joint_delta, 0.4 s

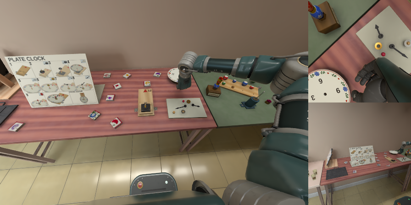R joints 104 46 -116 96 -104 69 42, 640 -235 104, 83 0 -56, -54 -27 -80, 19, tips 15 30 124, 21 64 126, 4 64 125, -13 65 121, -28 67 110. Torso joints 627. Base. Head -5 52. Camera 129 -10 542, 62 -5 -79, -8 -100 0

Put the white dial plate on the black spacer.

R421576521499421325605501t500500500i500500500m500500501r500501500l500500500 B500500500
